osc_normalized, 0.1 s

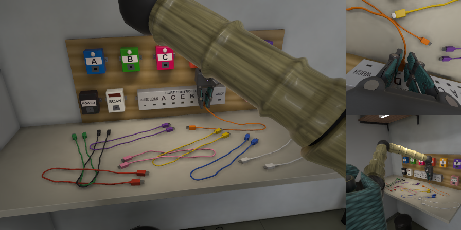R 320 -944 103, 3 -13 -99, 98 19 0, 16. Base. Camera 386 39 527, 6 -89 -44, -100 -6 -3

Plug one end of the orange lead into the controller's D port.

[0.004, -0.012, -0.001, 0.000, 0.000, 0.000, 1.00, 0.000, 0.000, 0.000]
